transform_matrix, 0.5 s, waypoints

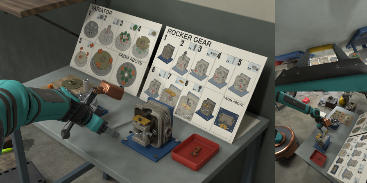R 740 323 16, 69 -12 -71, 17 98 0, 75. Camera -2 -428 756, 67 56 -49, 64 -77 0
matrix: -0.701 0.173 0.692 0.740 0.121 0.985 -0.123 0.323 -0.703 -0.002 -0.711 0.016; gripper: 0.075

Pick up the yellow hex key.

matrix: -0.778 0.259 0.572 0.740 0.265 0.961 -0.075 0.314 -0.569 0.093 -0.817 0.081; gripper: 0.065
